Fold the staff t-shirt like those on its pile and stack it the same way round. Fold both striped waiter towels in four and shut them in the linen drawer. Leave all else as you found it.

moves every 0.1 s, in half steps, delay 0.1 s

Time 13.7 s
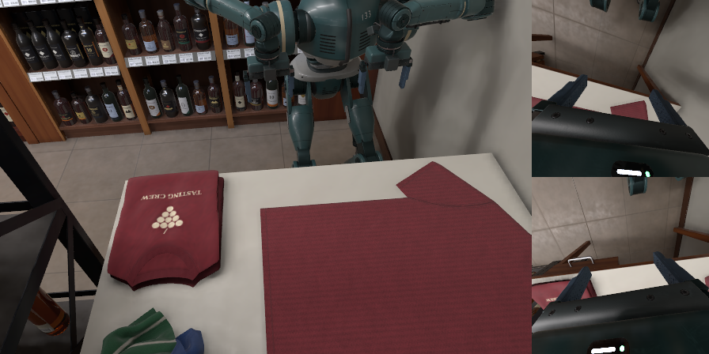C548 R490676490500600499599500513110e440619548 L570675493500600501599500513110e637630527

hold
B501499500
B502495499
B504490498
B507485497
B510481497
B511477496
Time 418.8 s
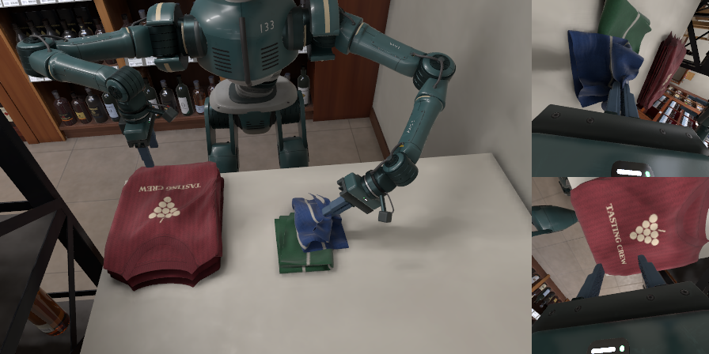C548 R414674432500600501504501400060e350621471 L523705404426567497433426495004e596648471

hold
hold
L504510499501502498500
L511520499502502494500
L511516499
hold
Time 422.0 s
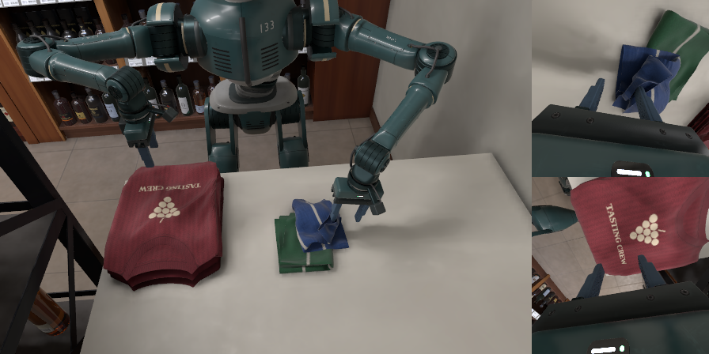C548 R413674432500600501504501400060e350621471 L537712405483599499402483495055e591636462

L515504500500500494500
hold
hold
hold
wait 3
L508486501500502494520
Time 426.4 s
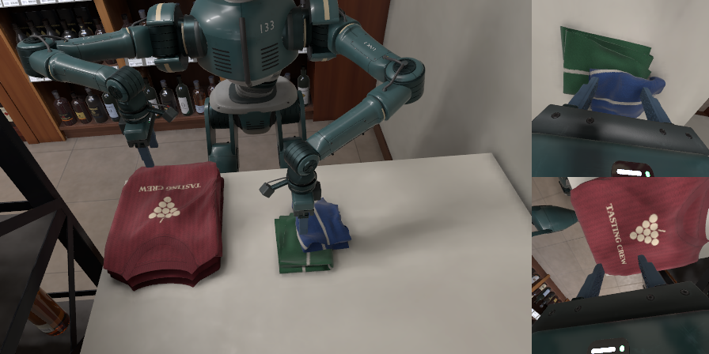C548 R414674432500600501504501400060e350622471 L507710403500600500496500600075e567635443

L502546501
L500546500
L501538498
L500530500499498502500
L502518501
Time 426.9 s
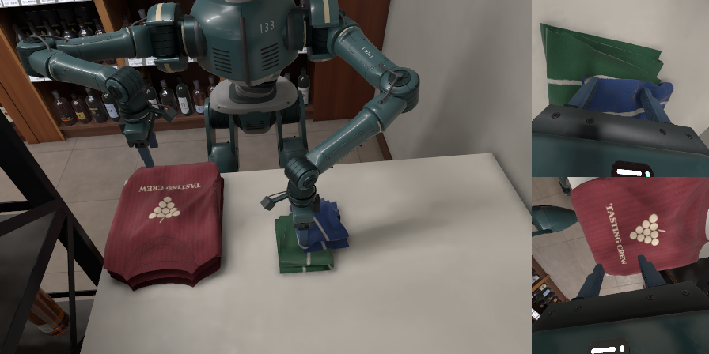C548 R413674432500600501504501400060e350622471 L507720402500600500496500600075e566640443

L502512501500500500500
L502510501
hold
hold
L502508501
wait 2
L502506501
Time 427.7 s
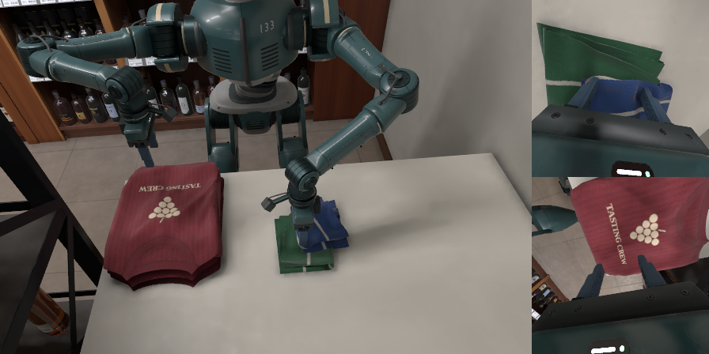C548 R413674432500600501504501400060e350622471 L507720402500600500496500600075e566641443

L502498501
L501484503
L503466503
L502452501
L502458501
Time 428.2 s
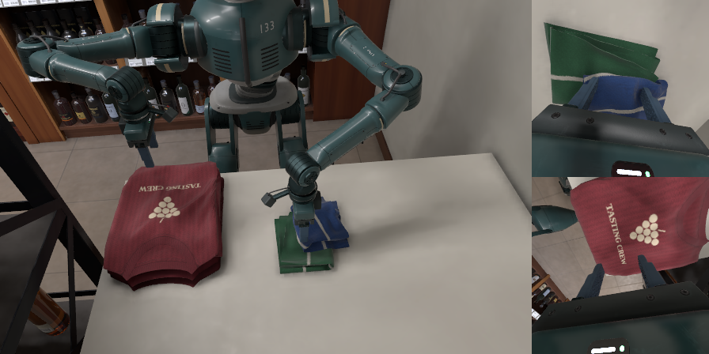C548 R414674432500600501504501400060e350622471 L508713403500600500495500600075e568637444

L501470503498500499500
L501484503
L500494500
hold
hold
L504492501500500500492
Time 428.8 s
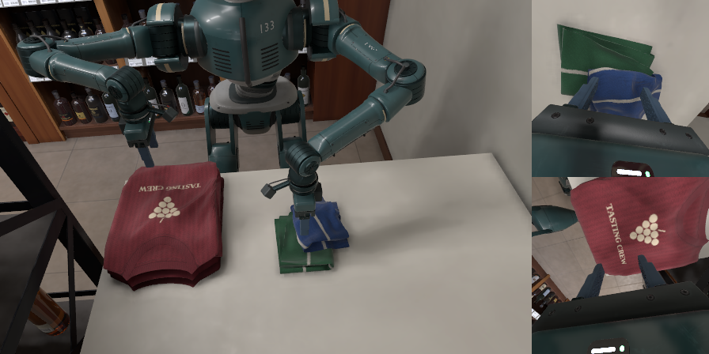C548 R413674432500600501504501400060e350622471 L508709403500600499495501600075e569635444

L510482503
L517472505502502501500
L521466507502502501492
L527466508
L529470507500500500492
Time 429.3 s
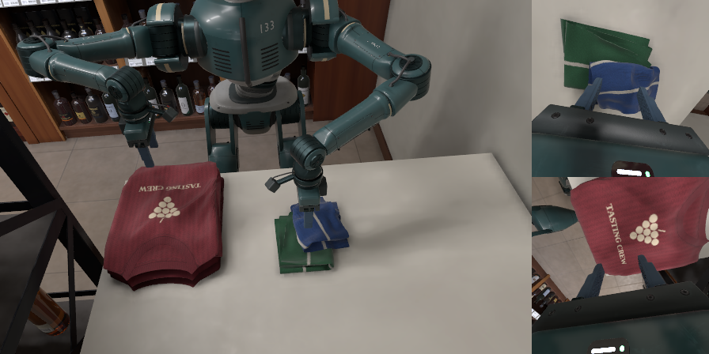C548 R414674432500600501504501400060e350622471 L512703404500600500496500600059e573632447

L537482508
L542492507500500500492
L536500505
L524502503500500500492
L512502502
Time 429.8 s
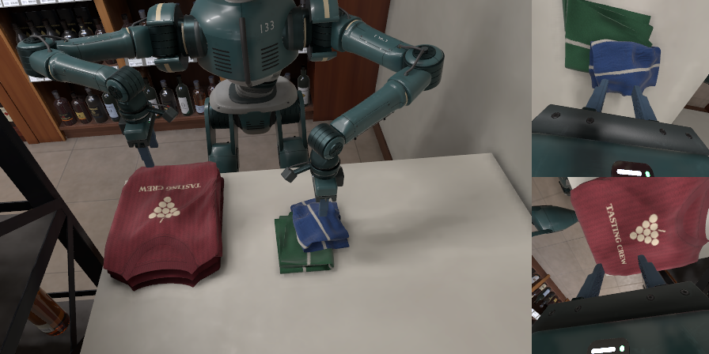C548 R414674432500600501504501400060e350622471 L521699406499600500496500600038e580631452

L504500501503500499492
hold
L500500500500500500492
hold
L500500500500500500494
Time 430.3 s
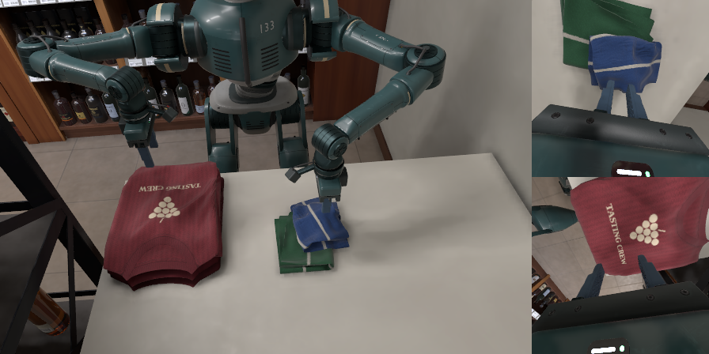C548 R413674432500600501504501400060e350622471 L522699406500600500496500600018e581631452

hold
L500502500
L503514499
L503530499
L504544499498500499500
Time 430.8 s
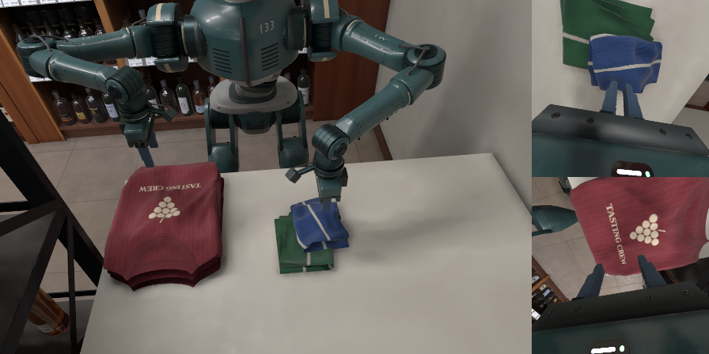C548 R413674432500600501504501400060e350622471 L523702406500600500496500600012e580632452

L506552500
L509556499
L511556499
L515554500
L515552500
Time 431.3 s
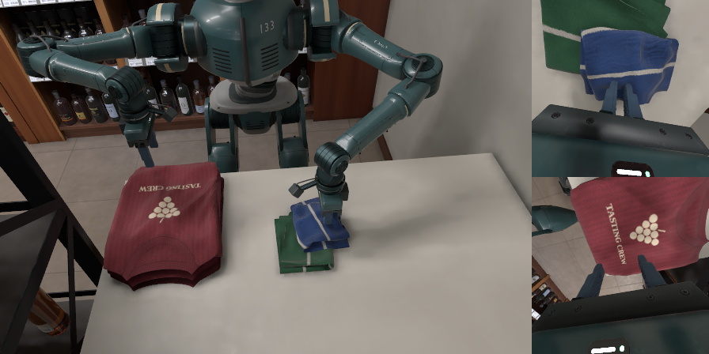C548 R414674432500600501504501400060e350622471 L525716406500600500496500600012e580639452

L510546501499498502500
L506538500
L508530502501500498497
L508522502501500496509
L508516502
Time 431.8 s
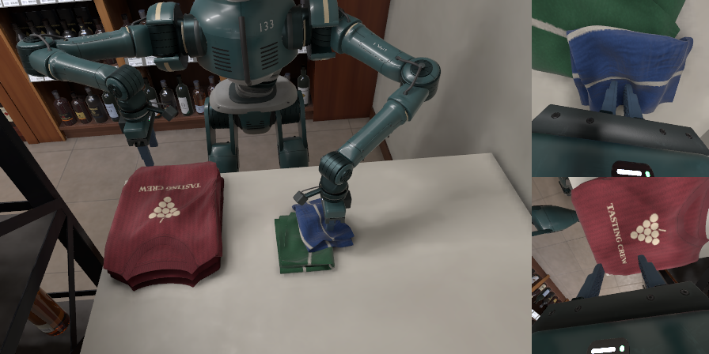C548 R413674432500600500504500400060e350622471 L526720406499600499496501600011e581641453

L508514502
L506512500
L506512500501500498500
hold
hold
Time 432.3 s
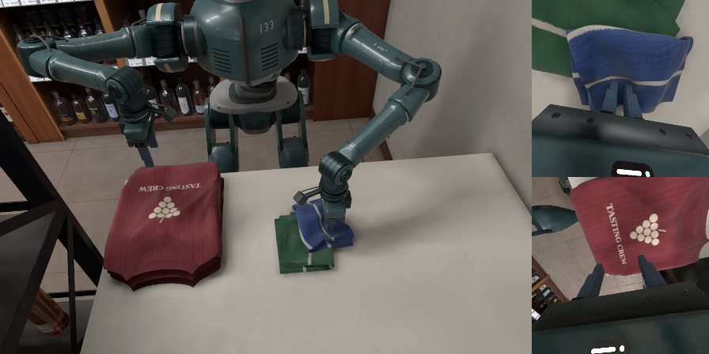C548 R413674432500600501504501400060e350622471 L526720406499600500496500600012e581641453

L506502502
L506490502
L504472501
L500456500499500497500
L492452498
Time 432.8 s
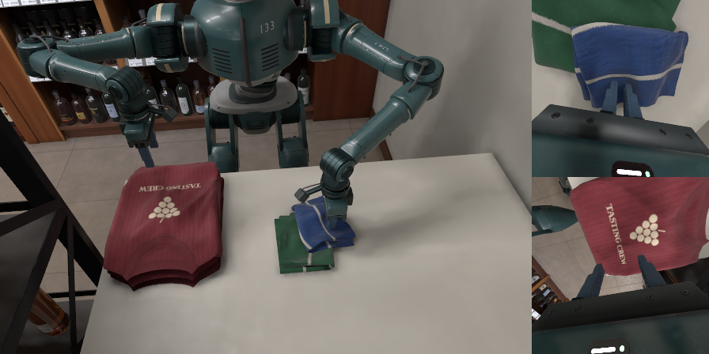C548 R414674432500600501504501400060e350622471 L527715406500600499496501600012e582638453

L485456493501500498500
L475464488
L469470486
L475476488
L482482492
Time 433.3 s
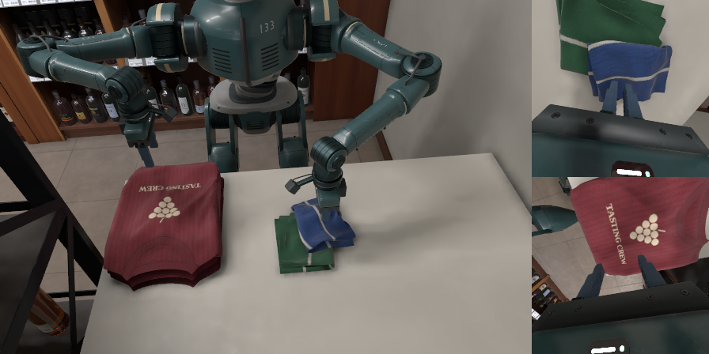C548 R413674432500600501504501400060e350622471 L520705403501600500496500600012e578635450

L489492494
hold
hold
hold
hold
L500500500500492500506
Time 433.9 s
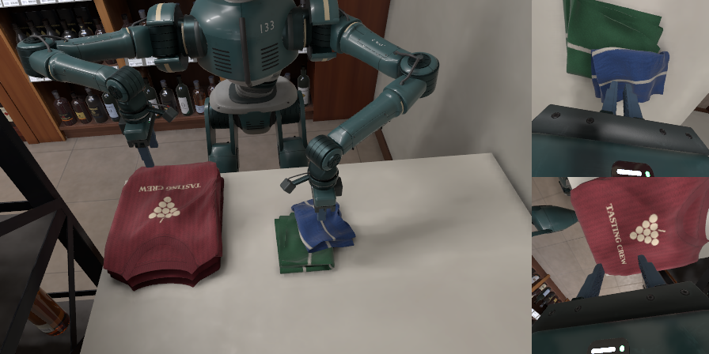C548 R414674432500600501504501400060e350622471 L519705403501600500496500600012e577634449

L499500497500484500500
L498498493500476500500
L496498492500470500500
L496498492500468500500
L497500491500466500500
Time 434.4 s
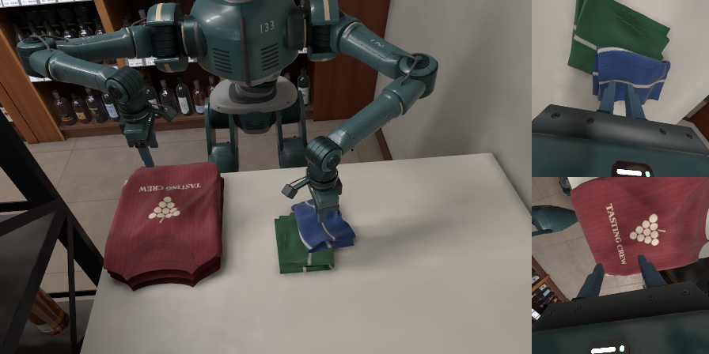C548 R413674432500600501504501400060e350622471 L519704401501600500473500596018e576634448

L495500490499466502500
L495498490499468502500e495492496
L497498491500468500500
L497498491500466500500
L496502492502466501500
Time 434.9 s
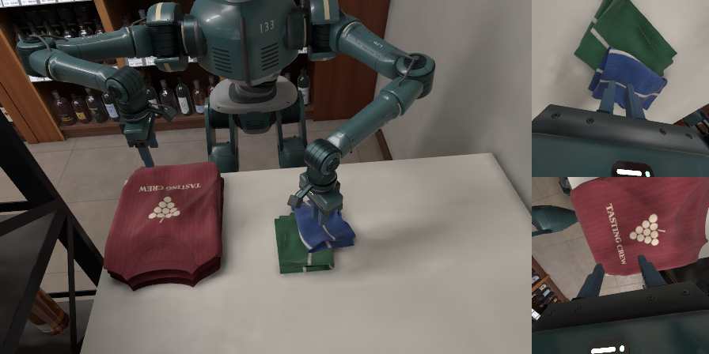C548 R413674432500600501504501400060e350621471 L518704399500600500444500583018e573634447

L496500492499468502500
L496502492499468502500
L498506493500466500500
L499508491500466500500
L497510491500468500500
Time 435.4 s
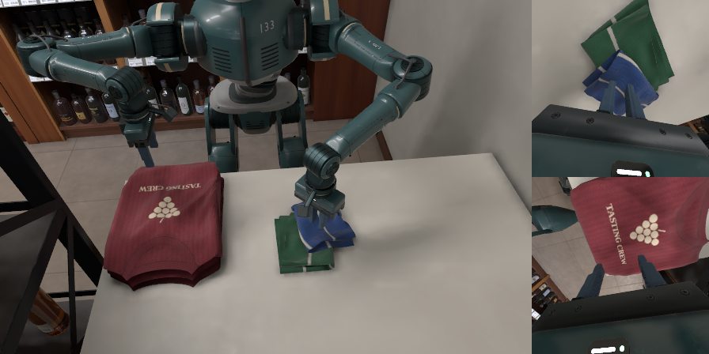C548 R413674432500600501504501400060e350621471 L517705396500600500419500559018e572635446

L496510492500468500500
L496508492500468500500
L498508493500468500500
L498510493500468500500
L498508493500474500500
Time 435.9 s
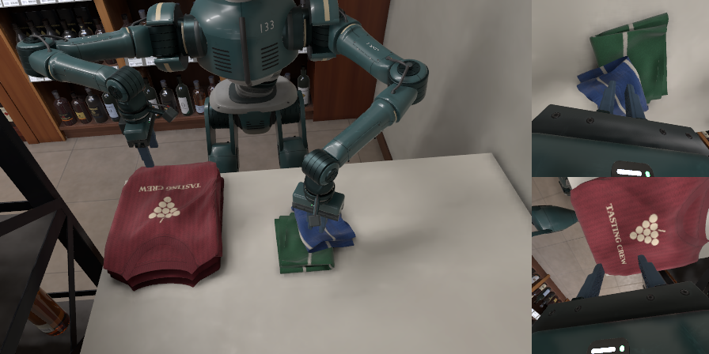C548 R413674432500600501504501400060e350621471 L516708395500600501406500535018e570636445

L497504495500482500500
L499502497500490500500
hold
hold
L500502500
L500510500
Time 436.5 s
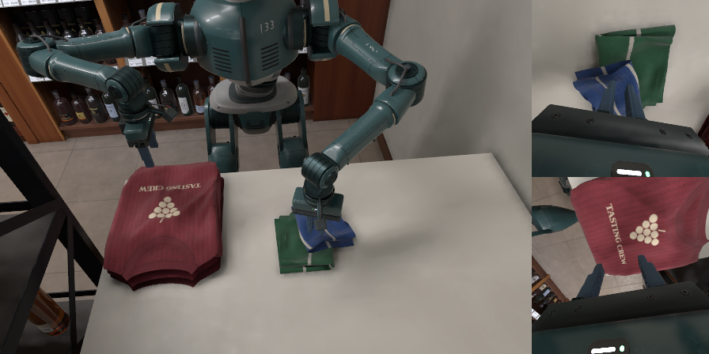C548 R414674432500600501504501400060e350621471 L516708394500600501404500526018e569637444

L500520500
L501530498498500499500
L501536498
L498538499
L498536499
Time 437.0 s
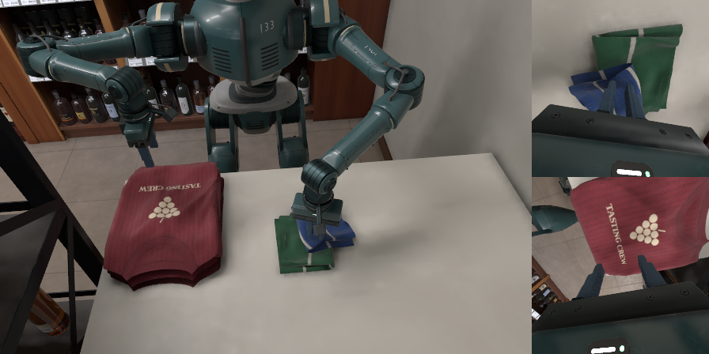C548 R414674432500600501504501400060e350621471 L516715394500600500404500527018e568641444

L500532500
L500526500
L500518500
L500514500500502500500
L500510500
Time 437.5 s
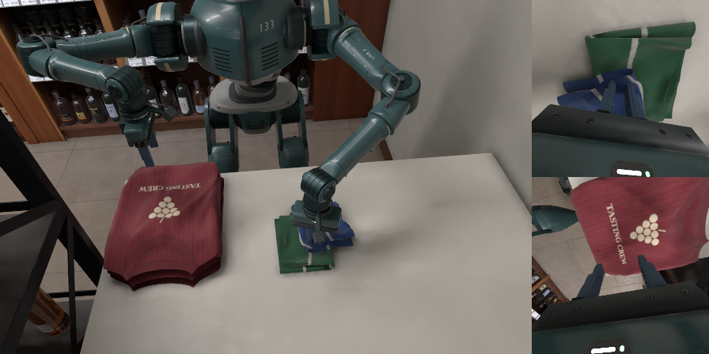C548 R413674432500600500504500400060e350621471 L516720393500600499404500527018e567643444

hold
hold
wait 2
L501508503500496500500
L500506506500494500500
L501506509500492500500
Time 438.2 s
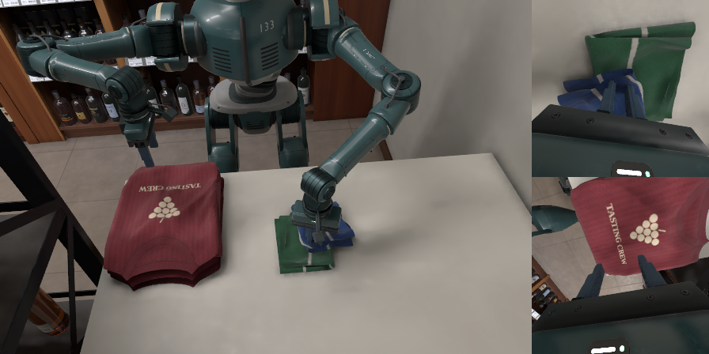C548 R413674432500600501504501400060e350621471 L516720394500600499403500525018e568643444

L502506513500488500500
L501506515502486501500
L503506516502486501500
L503506516502486501500
L503508516502484501500
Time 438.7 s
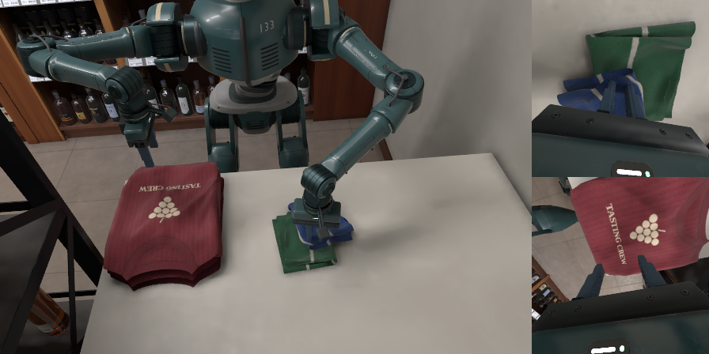C548 R413674432500600501504501400060e350621471 L516720397500600499401500514018e570643445

L501506515502484501500
L501506515501486498500
L503506516501486498500
L504506514502486501500
L502508513502488501500
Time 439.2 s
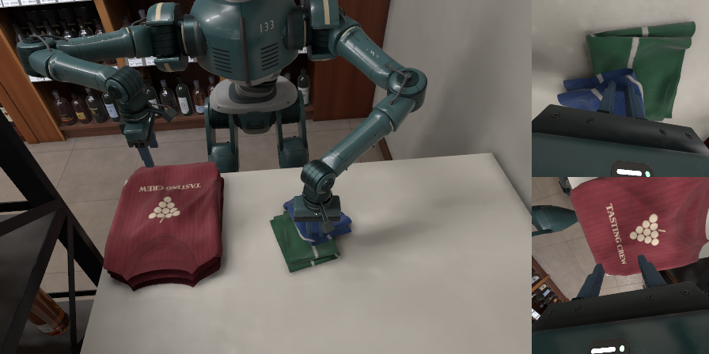C548 R413674432500600501504501400060e350621471 L516720400500600499400500500018e572643446

L503506511502490501500
hold
hold
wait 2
B498500500
B489501500
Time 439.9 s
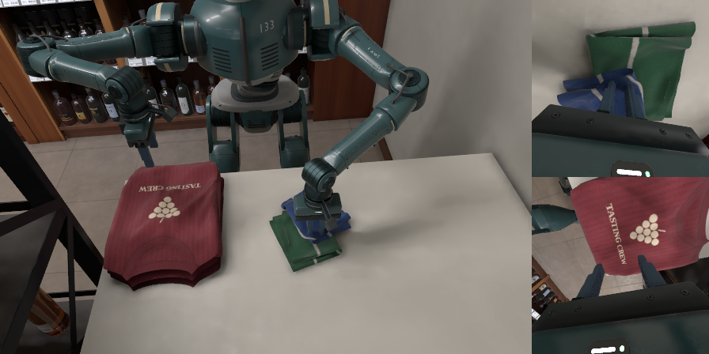C548 R413674432500600501504501400060e350621471 L517720401500600499400500496018e572643447

L501506504 B476502500
B462503500
B451505500
B444505500
B440505500
